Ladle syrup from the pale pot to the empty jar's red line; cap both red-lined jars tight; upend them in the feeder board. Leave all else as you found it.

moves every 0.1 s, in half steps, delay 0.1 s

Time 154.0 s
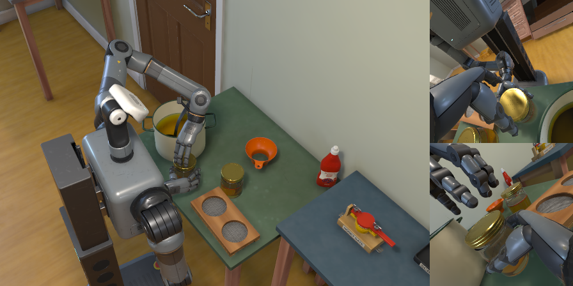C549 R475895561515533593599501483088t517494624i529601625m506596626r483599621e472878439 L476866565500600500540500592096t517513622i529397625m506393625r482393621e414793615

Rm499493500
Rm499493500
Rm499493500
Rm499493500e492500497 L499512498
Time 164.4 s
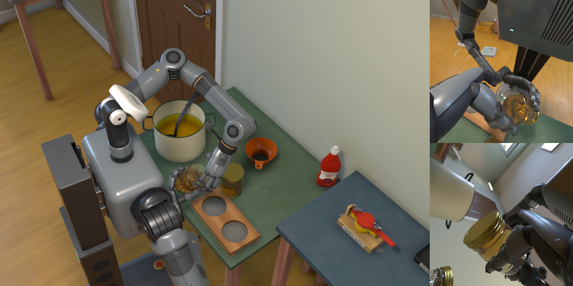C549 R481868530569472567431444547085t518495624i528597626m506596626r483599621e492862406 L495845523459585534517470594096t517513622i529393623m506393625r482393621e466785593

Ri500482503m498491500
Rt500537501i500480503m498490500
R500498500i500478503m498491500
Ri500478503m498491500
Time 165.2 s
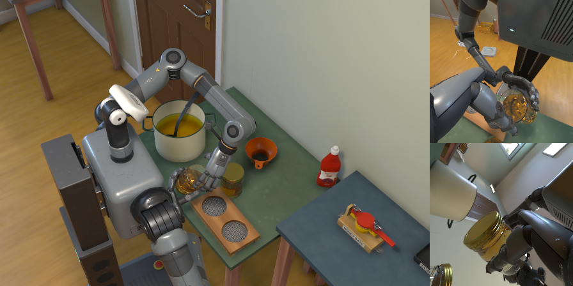C549 R481868529568471567431446548086t517495624i528599626m506596626r483599621e491861405 L495845523459585534517470594096t517513622i529393623m506393625r482393621e466785593

Ri501479503m498491500
Ri501479503m498491500
Ri501479503m498491500
Rt500537501i501479503m498490500
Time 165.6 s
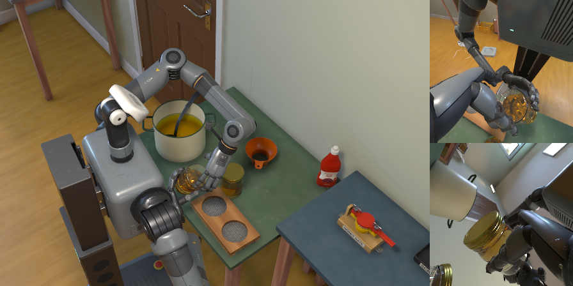C549 R481868529568472567431446548086t517495624i528598626m506596626r483599621e491861405 L495845523459585534517470594096t517513622i529393623m506393625r482393621e466785593

Ri501480503m498490500
Ri501479503m498491500
Ri501479503m498490500
Ri501479503m498490500
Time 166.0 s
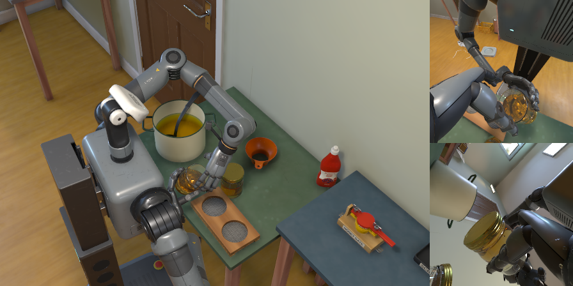C549 R481868529568472567431446548086t516495624i528599626m506596626r483599621e491861405 L495845523459585534517470594096t517513622i529393623m506393625r482393621e466785593

Rt502537501i501479503m498490500
Ri501479502m498490500
Ri501479502m498490500
Ri501480502m498490500
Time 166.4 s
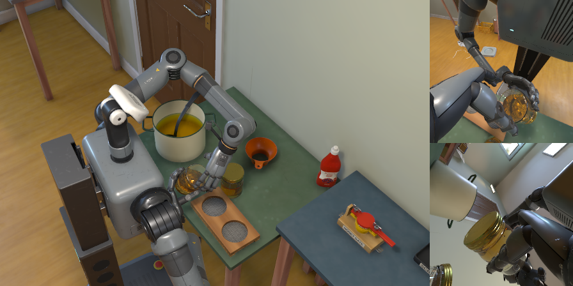C549 R481868529568472567431446548085t516495624i528598626m506596626r483599621e491861405 L495845523459585534517470594096t517513622i529393623m506393625r482393621e466785593

Ri501482502m498490500
Ri501482502m498489500
Ri501482502m498489500
Ri501482502m497489500
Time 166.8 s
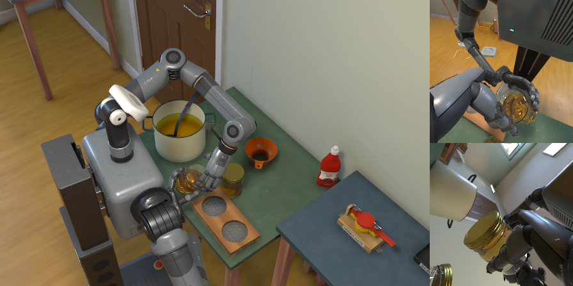C549 R481868529568472567431446548085t516495624i528596626m506597626r483599621e491861405 L495845523459585534517470594096t517513622i529393623m506393625r482393621e466785593

Ri501482502m497489500
Ri501482502m497489500
Ri501482502m497489500
Ri501482502m497489500
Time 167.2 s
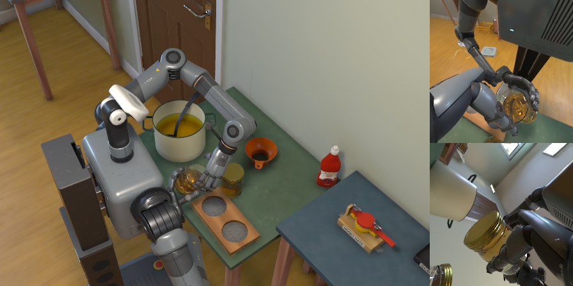C549 R481868529568472567431446548085t516495624i528596626m506597626r483599621e491861405 L495845523459585534517470594096t517513622i529393623m506393625r482393621e466785593

Ri501482502m497489500
Ri501482502m497489500
Ri501482502m497489500 L496506502498500501500
Ri501482502m497489500 L490520507496498500500
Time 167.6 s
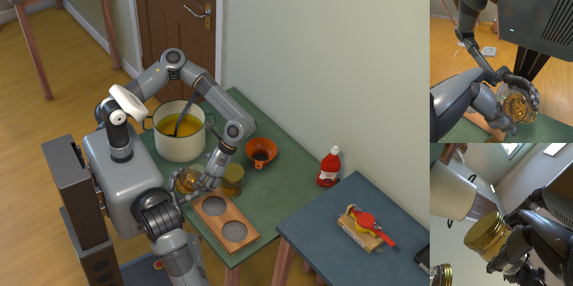C549 R481868529568472567431446548085t516495624i528596626m506597626r483599621e491861405 L495845523459585534517470594096t517513622i529393623m506393625r482393621e466785593

Ri501482502m497489500 L484534513496498500500
Rt503537501i501482502m497489500 L479544516496498500500
Ri501482502m497489500 L477544516
Ri501482502m497489500 L480536513
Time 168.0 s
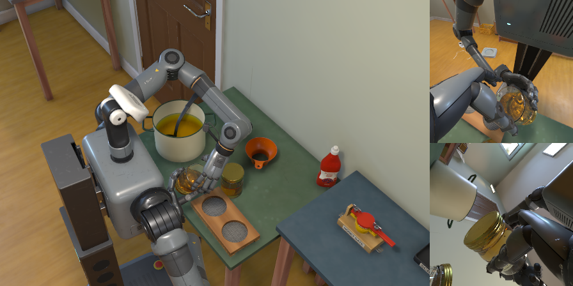C549 R481868529568472567431446548085t516495624i528596626m506597626r483599621e491861405 L492851525459585531516473595096t517513622i529393623m506393625r482393621e464788597

Ri501482502m497490500 L486526507
Ri501482502m497490500 L495512503499500498500
Rt501536501i501482502m497489500 L498502501
Ri501482502m497489500
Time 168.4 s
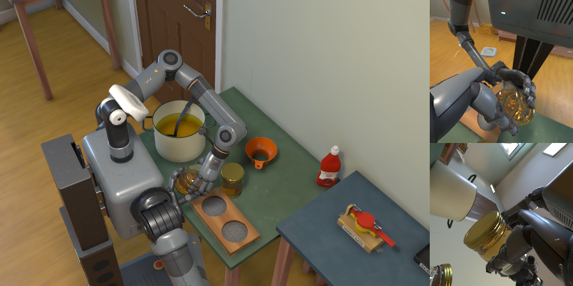C549 R481868529568472567431446548085t517495624i528597626m506597626r483599621e491861405 L489857528459586531516473595096t517513622i529393623m506393625r482393621e462791599

Ri501482502m497489500
Ri501482502m497490500
Ri502482502m497490500 Lt500496501i500501500
Ri502482502m497490500 Lt500490502i499506502m500506500r501506500
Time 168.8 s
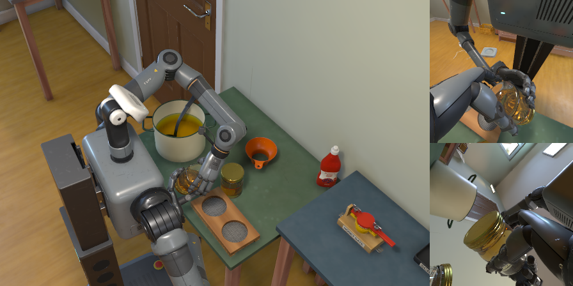C549 R481868529568472567431446548085t517495624i528597626m506597626r483599621e491861405 L489857528459586531516473595096t517513622i529393623m506393625r482393621e461791599

Ri502482502m497489500 Li499509501m500512500r501512500
Rt500536501i502482502m497489500 L498500501m500512500
Ri502483502m497490500 L498500501501500502500t499500500i500504500m500505500r500504500
Ri502482502m497489500 Lt500490502i500503501r500503500
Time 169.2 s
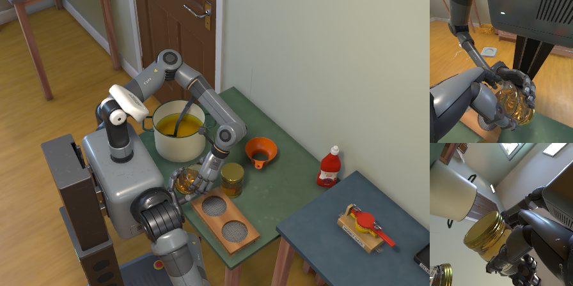C549 R481868529568471567431446548085t517495624i528597626m506597626r483599621e491861405 L489857528459586531516473595086t517505623i528402625m506403625r483404621e461791599

Ri502482502m497489500 Lt501471501i499513502m500506500
Ri502482502m497489500 Lt502454498i498523502m500512500
Ri502483502m497489500 Lt503452496i498526502m500515500
Rt500534501i501484502m498490500 Lt503454495i498528501m500517500r500501500
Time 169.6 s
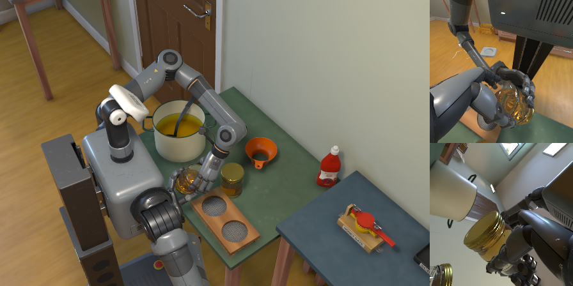C549 R481868529568471567431446548085t517495624i528596626m506596626r483599621e491861405 L489857528458585531516473595082t516501624i528402625m506402624r483406621e462791599

R500498500t500516502i501492501m499495500 Li498528501
Rt500499500i500500501m500500501 Lt504455495i498528501
Ri500501500m500501500r500501500 Li498528501m500517499
Rt500499500i500501500m500502500r500502500
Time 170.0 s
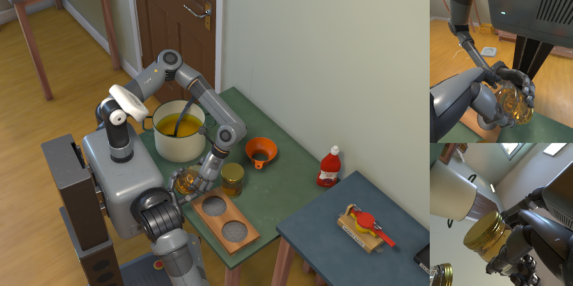C549 R481868529569471567431446548087t517493624i528597626m506597626r483599621e491861405 L489857528459586531515473595082t515500624i528402625m506402625r483407621e462791599

Ri500502500m500503500r500503500 L499498498
R498500501499500498500t499501500i500503499m500504500r500504500
Rt499499500i501505499m500506499r500505500
Ri501506499m500506499r500504500 Lt506455495
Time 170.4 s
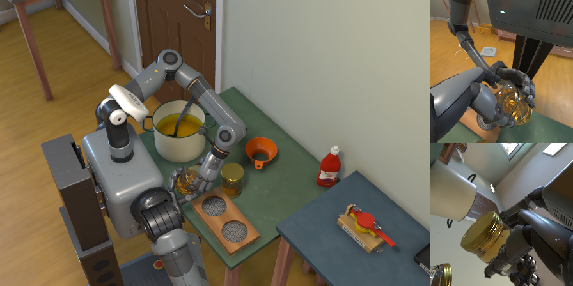C549 R481868529568471567431446548095t517488622i528599626m506600627r482602622e491861405 L489858528459586531516473595082t515500624i528402625m506402624r483407621e461791599

Rt500499500m500505499
Rt500501500i500502499m500503499
R493500490r500501500
R481502476i500502499 Lt507455495
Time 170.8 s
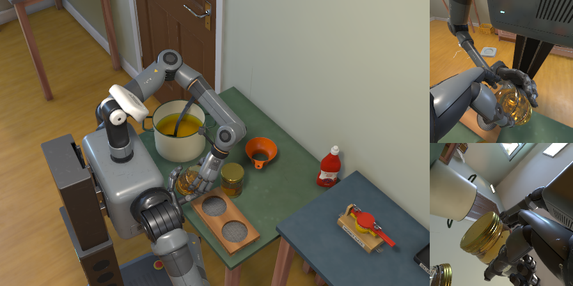C549 R481868529568471567431446548096t517485621i529604624m506606625r482606622e491861405 L489858528459586531516473595082t515500624i528402625m506401624r483407621e461791599

R469504462t500503501
R461506451
R461506451 L503496496500500500500
R466504457t500499500 L507498496499500498500
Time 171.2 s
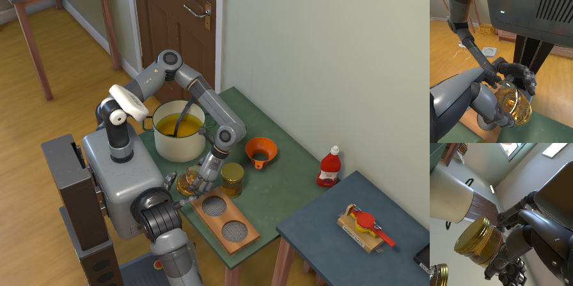C549 R475869522568471567431446548096t517487622i529601625m506607625r482607621e489859401 L489858528459586531516473595082t516500624i528402625m506401624r483407621e461791599

R478504471t500499500 L521502489495500494500
L538504478491498487500
L555506462485498481500
L567508451481498476500
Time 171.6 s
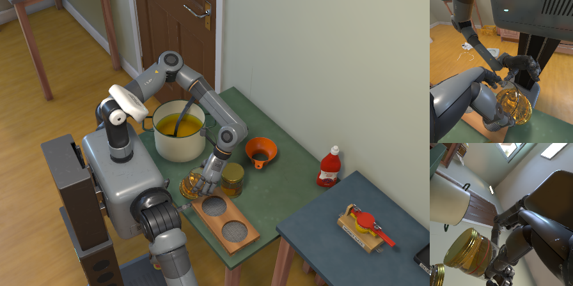C549 R470870515568471567431446548096t517487622i529601625m506607625r482607621e488857397 L493859525464589527514476596082t516500624i528402625m506401624r483407621e463793598

L571510442480498474500t507456495m499518500
L571512438482498473500
L566516436480500474500
L561522435480500474500
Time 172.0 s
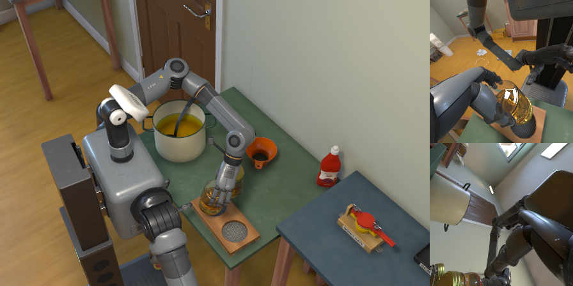C549 R471870516568471567431446548096t517487622i529601625m506607625r482607621e488857397 L509862514480597514509487599082t518500624i528402625m506402624r483407621e468798594

L552524439483498475500
L541526449484498479500
L525518466488498486500
Lt503456495m499517499
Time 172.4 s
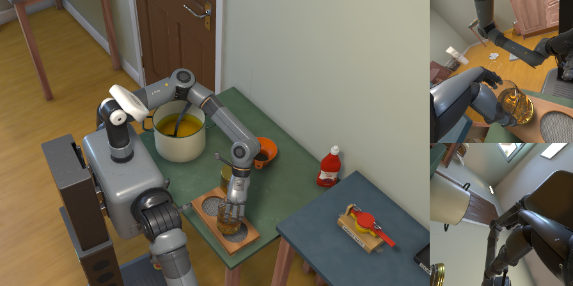C549 R471870516568471567431446548096t517487622i529601625m506607625r482607621e488857397 L521869501497600502508498600082t519500624i528402625m506402625r483407621e473806588

L501496497499500498500
hold
R497500499
hold
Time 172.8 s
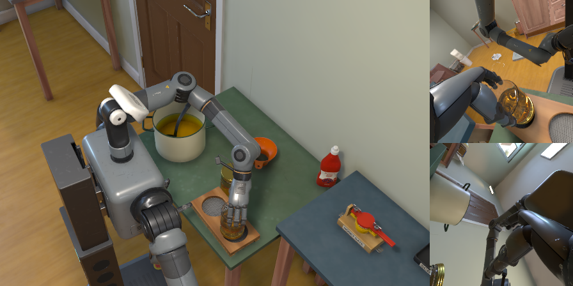C549 R471870516568471567431446548096t517487622i529601625m506607625r482607621e488857397 L523870499500600500507500600082t519500624i528402625m506402625r483407621e473807588

L498494501
L498492501t502456495
R498500501 L498490501
hold
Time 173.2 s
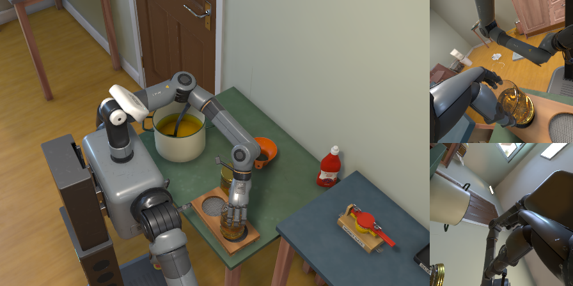C549 R470870516568471567430446548096t517487622i529601625m506607625r482607621e488857397 L523870499500600500507500600082t518500624i528402625m506402625r483407621e473807588

hold
hold
L500498500
L504502498
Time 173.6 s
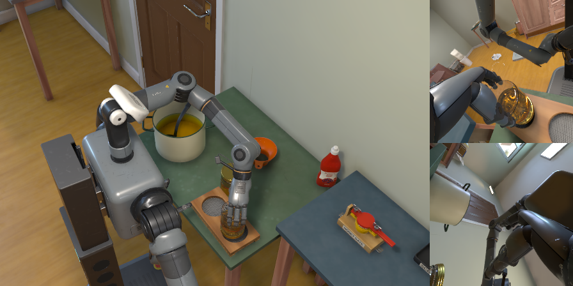C549 R470870516568471567431446548096t517487622i529601625m506607625r482607621e488857397 L523869499500600500507500600082t517500624i528402625m506402625r483407621e473807588

L505504497
L508504498
L506504499501500502500
L506504499
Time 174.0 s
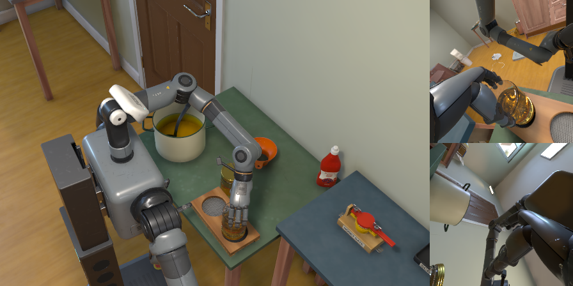C549 R470870516568471567431446548096t517487622i529601625m506607625r482607621e488857397 L524871499500600500507500600082t517500624i528402625m506402625r483407621e474808587

L505502497
L505504497
L502504499
L500506500
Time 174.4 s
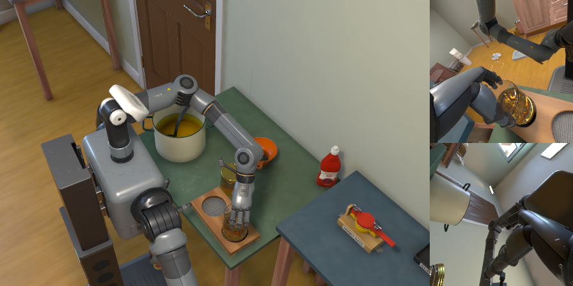C549 R470870516568471567431446548096t517487622i529601625m506607625r482607621e488857397 L526873499499600500507500600082t517500624i528402625m506402625r483407621e475809585

L498506501
L498506501
L500506500
L499506498
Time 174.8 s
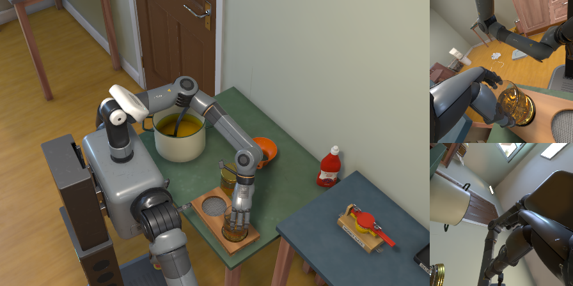C549 R470870516568471567431446548096t517487622i529601625m506607625r482607621e488857397 L526875499499600500507500600082t517500624i528402625m506402625r483407621e475810585

L499506498
L499506498
L498508501
L498510501
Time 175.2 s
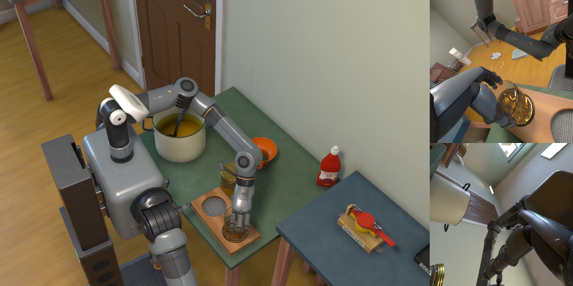C549 R470870516568471567430446548096t517487622i529601625m506607625r482607621e488857397 L526877499499600500507500600082t517500624i528402625m506402625r483407621e475811585

L498512501
L500500500
L501500502
hold
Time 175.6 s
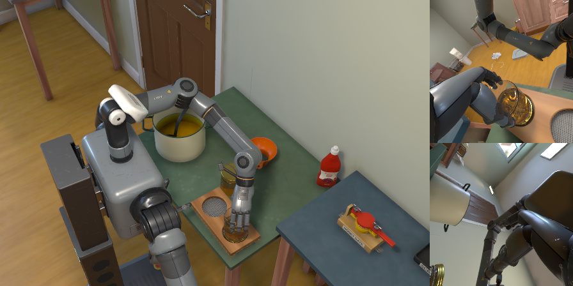C549 R470870516568471567430446548096t517487622i529601625m506607625r482607621e487857397 L526877498499600500507500600082t516501624i528402625m506402625r483407621e475811585

hold
hold
hold
hold
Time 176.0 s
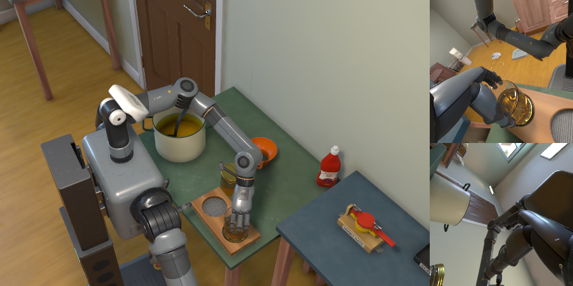C549 R470870516568471567430446548096t517487622i529601625m506607625r482607621e488857397 L526877499499600500507500600082t516501624i528402625m506402625r483407621e475811585

hold
hold
Lt504462497i498524501m499514500
Lt502484501i499510501m500506500
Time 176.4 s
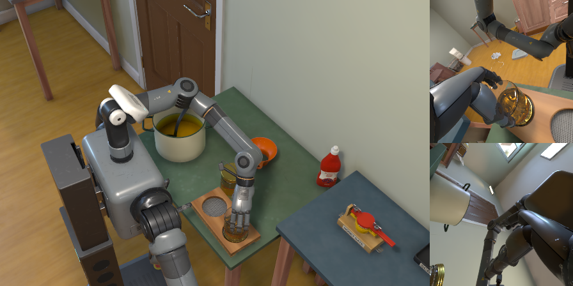C549 R470870516568471567430446548096t517487622i529601625m506607625r482607621e488857397 L526877499499600500507500600082t516501624i528402625m506402625r483407621e475811585

Lt500501500i500499500m500499500
Lm500499500r500499500
Lt500501500i500499500m500498500r500497500
Lt500501501i500500501r500496500
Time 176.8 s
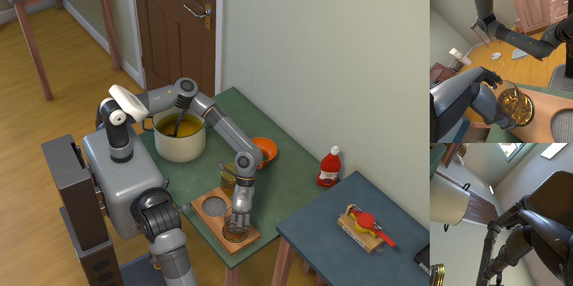C549 R470870516568471567430446548096t517487622i529601625m506607625r482607621e488857397 L526878499499600500507500600087t516504624i528400625m506401624r483407621e475811585

Lt500503500i500498500m500496500r499494500
Lt500508498i501494498m500493500r499492500
Lt501509497r499492500
Li501494498r499493500
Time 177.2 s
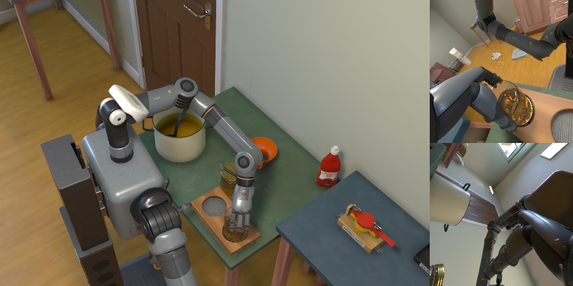C549 R470870516568471567430446548096t517487622i529601625m506607625r482607621e488857397 L526877499499600500507500600094t516508623i529398625m506396625r483400621e475811585

Lt500502499i501494497
hold
Lt500499501i500499500
Li500499500
